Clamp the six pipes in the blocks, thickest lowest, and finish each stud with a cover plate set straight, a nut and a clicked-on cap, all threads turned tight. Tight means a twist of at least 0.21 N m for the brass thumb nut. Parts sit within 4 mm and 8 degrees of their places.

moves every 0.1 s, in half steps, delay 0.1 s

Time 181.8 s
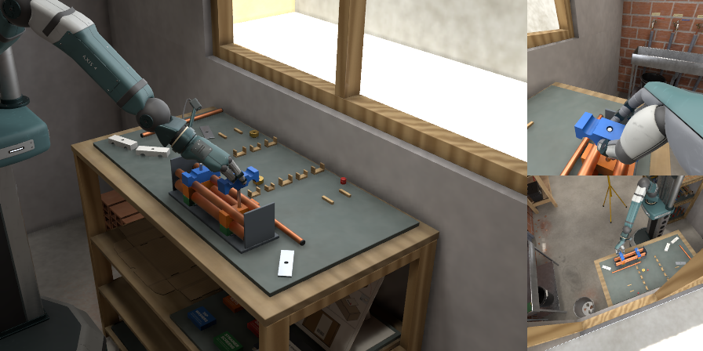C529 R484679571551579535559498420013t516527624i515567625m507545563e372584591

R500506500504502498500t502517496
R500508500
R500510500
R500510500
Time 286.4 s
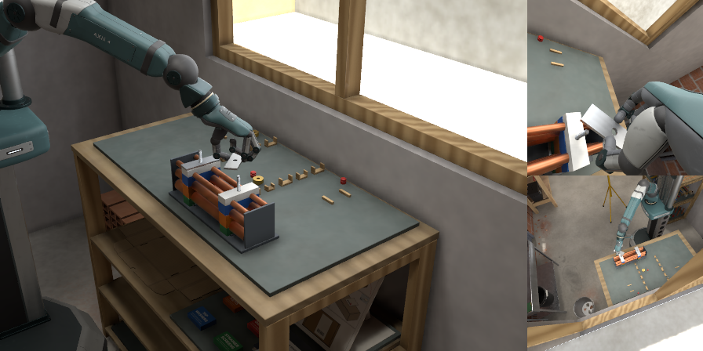C529 R484667566499600497598500480014t518526607i518566608m506545563e374586591

hold
hold
R501514511500498500500
R504528520500496500500
R504534525
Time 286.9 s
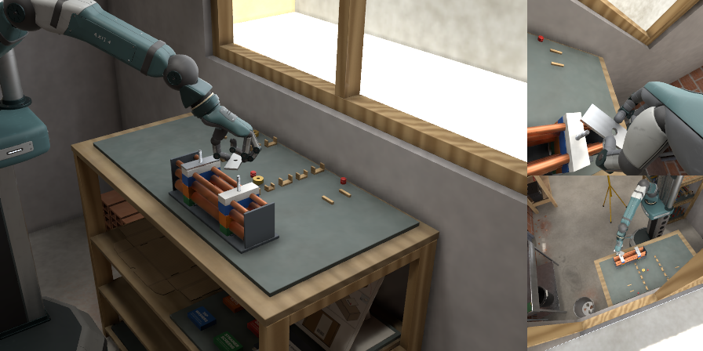C529 R484668567499600497598500480014t518526607i518566608m506545563e374586591

R503528523500498500500
R502516512499498498500
R500506504
R501500502500500500500
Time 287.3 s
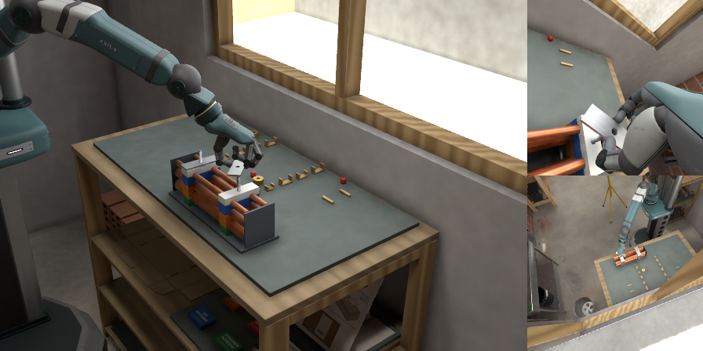C529 R485674571499600496598500483014t518526607i518566608m506545563e376588592

hold
R500498500
Rt500508497i501490495
hold
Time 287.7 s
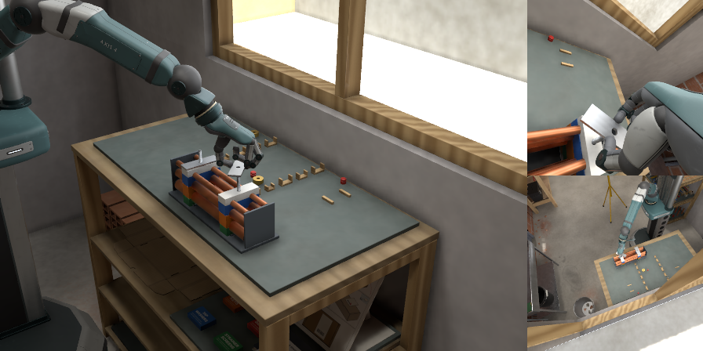C529 R485674572499600497598500483014t518526607i518566608m506545563e376588593

hold
R499500498
hold
hold
R498498501
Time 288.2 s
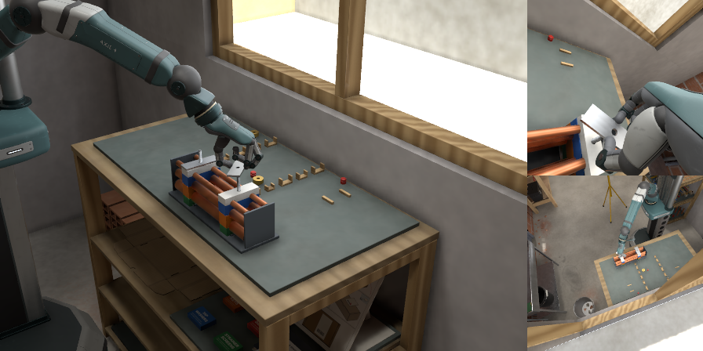C529 R485674571499600497598500483014t518526607i517566608m506545563e376588592

hold
R500500500502502499500
R501502497504508500500
R501504497507512501500
R501504497510514502500
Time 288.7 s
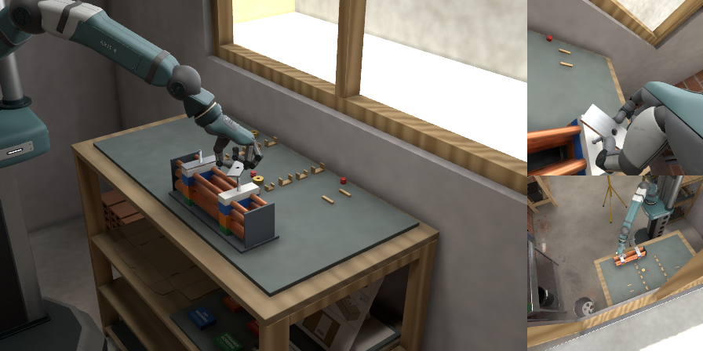C529 R485675571499600498598500480014t518526607i517566608m506545563e376588592

R499506498510514502500
R499506498510514502500
R499508498509512500500
R501510497507510501500
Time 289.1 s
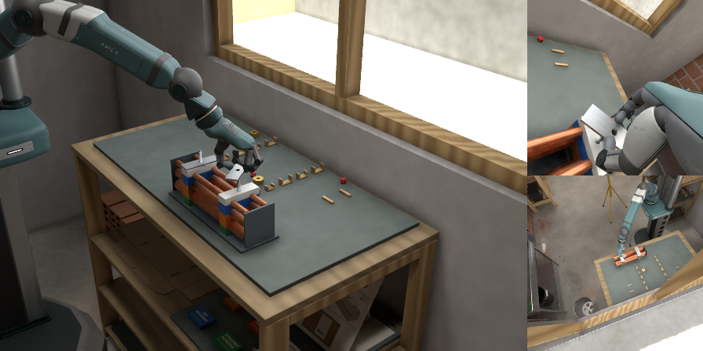C529 R485676571498600506596503471014t518526607i517566608m506545563e377589592

R502518499504506500500
R500526500
R498526501504506498500
R499518498507512496500
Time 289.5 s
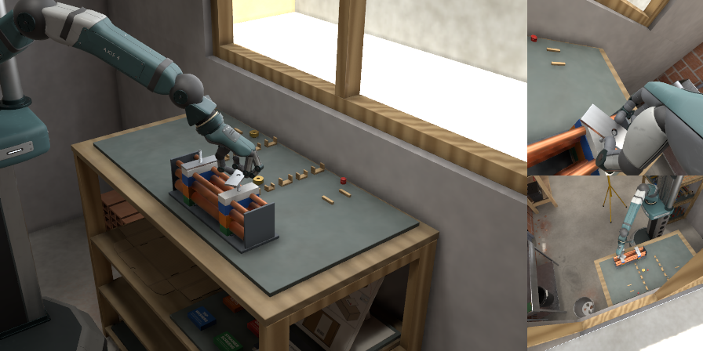C529 R485680571499600509594504466014t518526607i517566608m506545563e378591591

R498510496512520493500
R498504496516526492500
R498500496519530490500
R496500497519530490500
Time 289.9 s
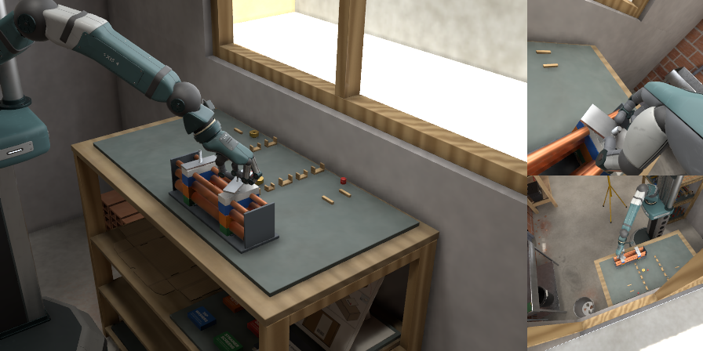C529 R485683571505598517589504454014t518526607i517566608m506545563e378591591

R497500499519528488500
R497500499518528486500
R496502497518528484500
R496500497518526484500
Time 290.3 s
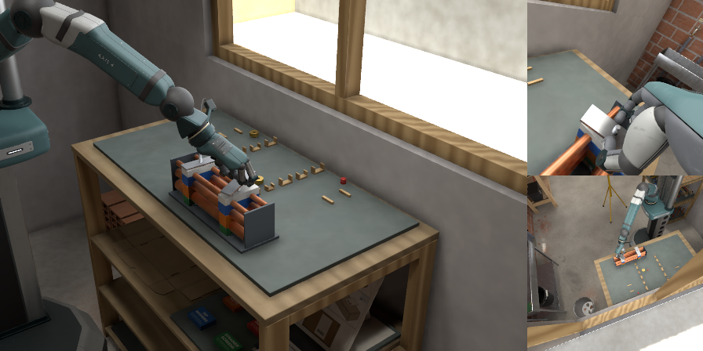C529 R485683571518594528578504437014t518526608i517566608m506545563e377589591

R497500499518526482500
R497502499519524481500
R497502499518522482500
R497502499512516485500
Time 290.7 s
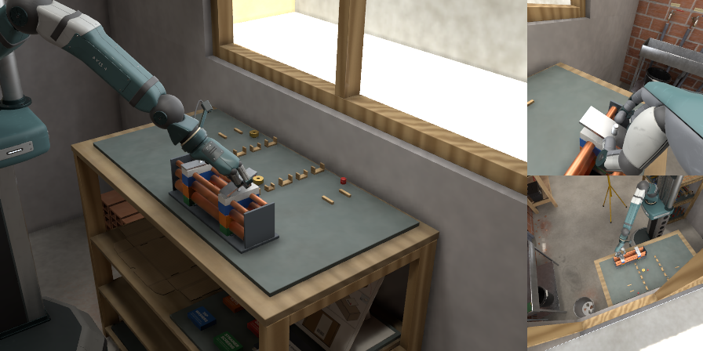C529 R485683571537586536565504424014t517526608i517566608m506545563e375587591

R499500498506510490500
R499500498503504496500
hold
hold
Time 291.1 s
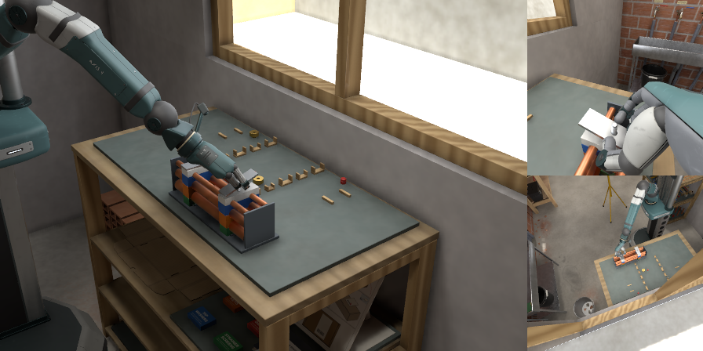C529 R486683571546580538559504419015t517526608i517566608m506545563e375587591

hold
R500500500499500498500
R500500500500500496500
R500500500500500496500
R500500500498500496500
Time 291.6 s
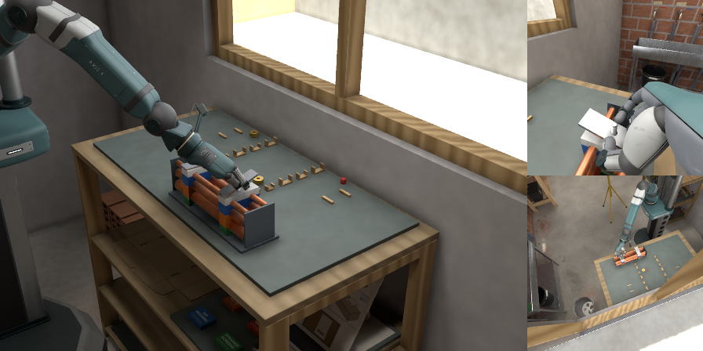C529 R486683571548580537559503419015t517526608i517566608m506545563e375587591

R500500500498500496500
R498502501498500496500
R498502501498500496500
R500504500
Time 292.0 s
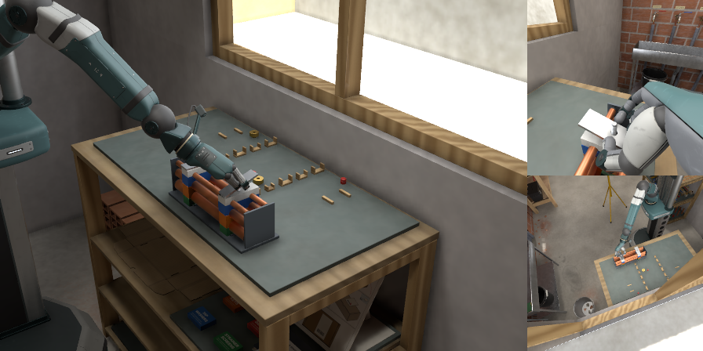C529 R486683571549579537559501419015t517526608i517566608m506545563e375587590

R500508500
R500512500
R500512500
R500510500
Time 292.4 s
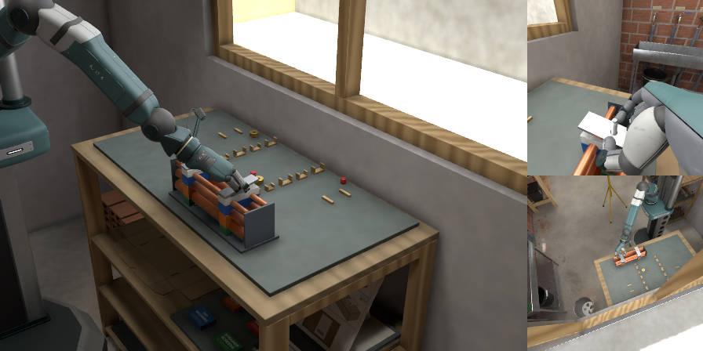C529 R486685571550579536559500419015t517526608i517566608m506545563e376588590

R500510500
hold
R499502498
hold
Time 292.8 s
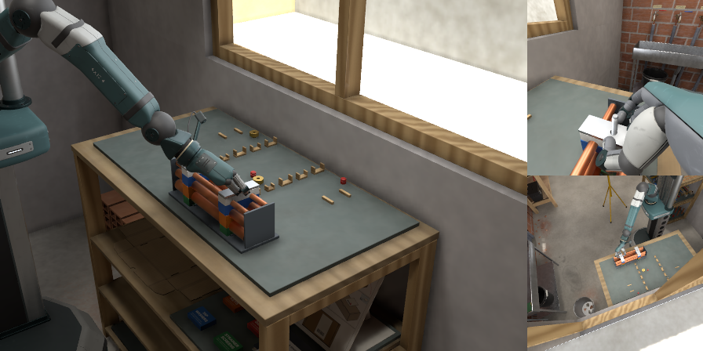C529 R486687571550579536559500419015t518526608i517566608m506545563e377589590

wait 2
R498502501t500504498i501495498
Rt499500500i500499500
Rt500498500i500502500
Rt499495501i499505500
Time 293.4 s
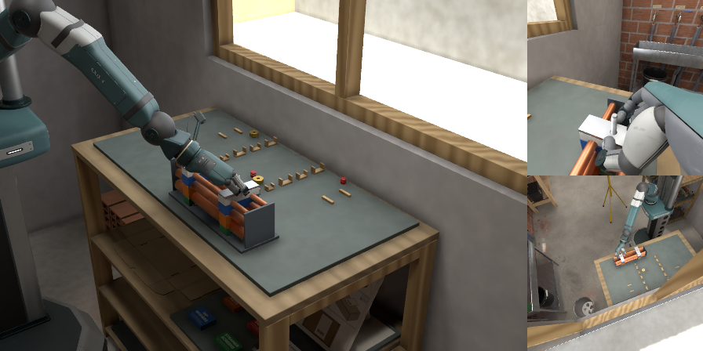C529 R485687571550579536559500419015t518525608i517566608m506545563e377589590

Rt499491500i499511499m500499503
Rt499494500i499508500m500500506
R500498500t499497499m500500506
Ri500501500m500500506
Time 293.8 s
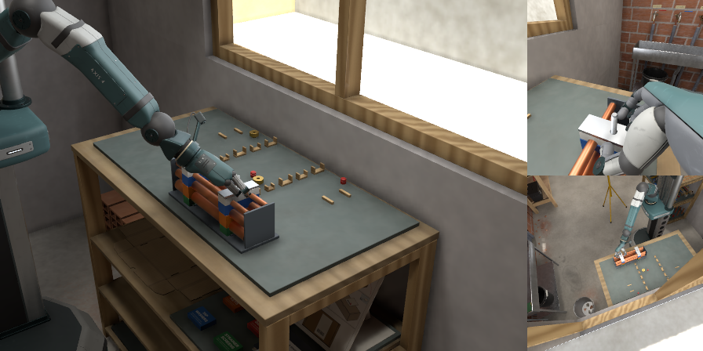C529 R485687571550579536559500419027t517518608i516575608m506544567e377589590

R501486502m500499505
R501466502m500499504
R502448512496494502500m500500503
R507438530489486506500
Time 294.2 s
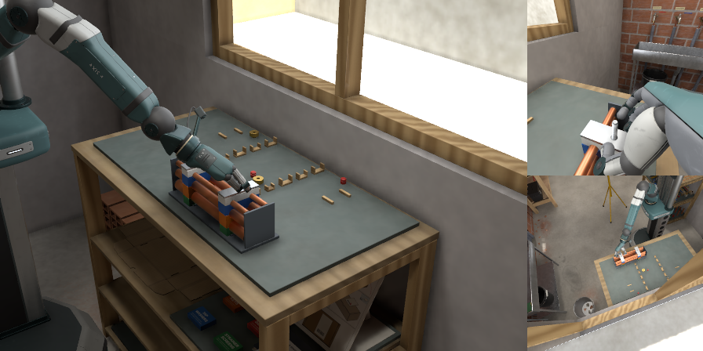C529 R486683572550579536559500419026t516518607i516575608m506543573e376587590

R511446546484478508500
R511472555483474511500
R509498552485476510500
R510512540489482508500
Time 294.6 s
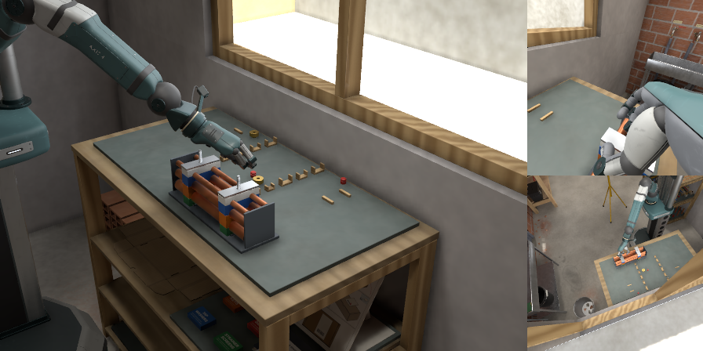C529 R487675581539586534571496430027t516518607i516575608m506544574e373583594

R506514529493488504500
R503510514
hold
hold
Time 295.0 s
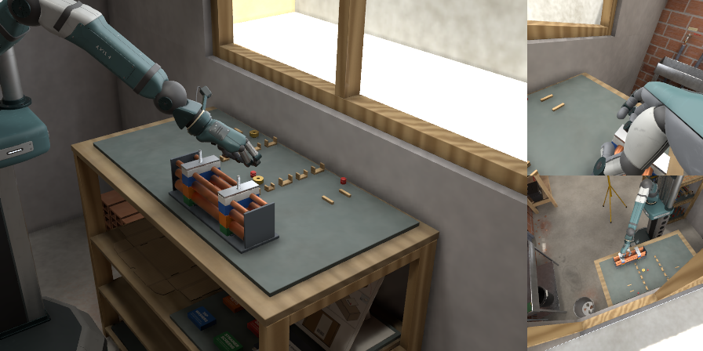C529 R488677586534588533576495436027t516518607i516575608m506544574e374584596

hold
Rt500500501i499501502
Rt501496508i498507510
Rt501486515i498518516
Rt500476515i500524513
Rt497475508i501518506
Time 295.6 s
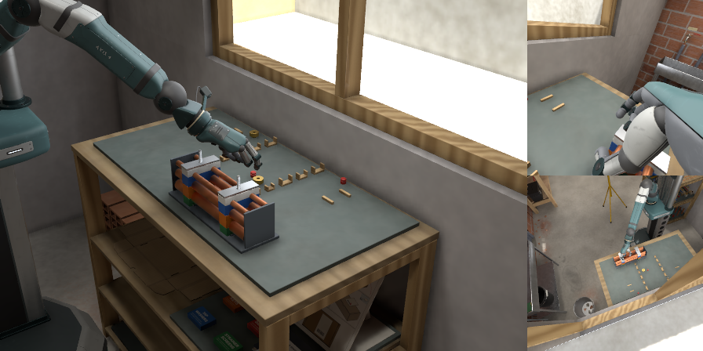C529 R488677586534588533576495436041t517510618i514589622m506544574e374584596

Rt500483502
Rt499492499i501505499
hold
hold
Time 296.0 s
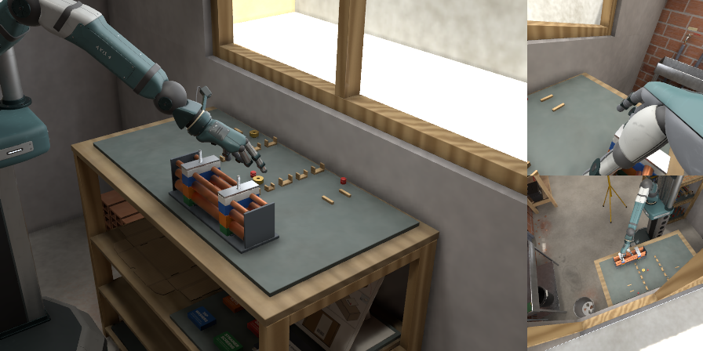C529 R488677586534588533576495436070t516489623i515603624m506544574e374584596

R501502515495494503500t499510501i499491502
R506504533491486505500t500517501i500481502
R511508551486478507500t500516501i500482502
R513512563484474508500t500513500i500487500
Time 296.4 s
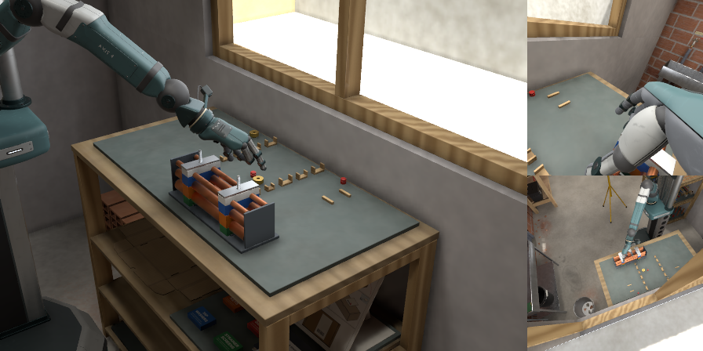C529 R489678590530590532581494441052t515500624i515592626m506544574e375585598

R513518568482472509500t500513500i500489500
R512520566482470509500t500504500i500499500
R512524566481470508500t500508500i500495500m500500499
R511530564483470507500t500504500i500495500m500499500
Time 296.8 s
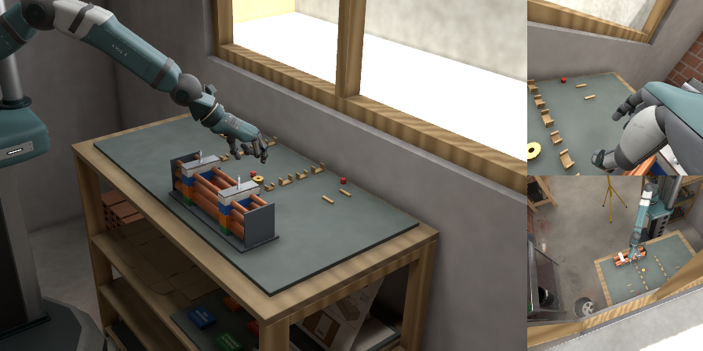C529 R491682603517595524592493461036t515512624i515582626m506544574e378589602

R510534562483470507500t500503500i500495500m500499500
R511538560483470507500t500503500i500497500m500500501
R510544558483470507500t500503500i500496500m500501500
R510548558483470507500t501509499i501490499m500500497
